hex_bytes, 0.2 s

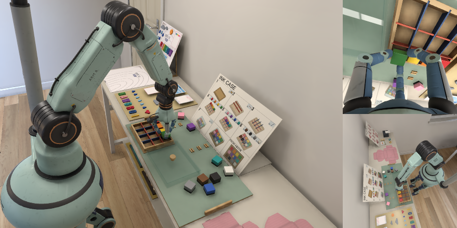R -1 769 904, 0 100 0, -20 0 98, 38, tips 0 -26 146, 23 13 146, -24 14 146. Base. Camera 836, 2 59 81, 100 -4 0

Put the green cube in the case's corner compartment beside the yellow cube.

8057FE89D7FF8007F2D73800800800800800800800800800800800800
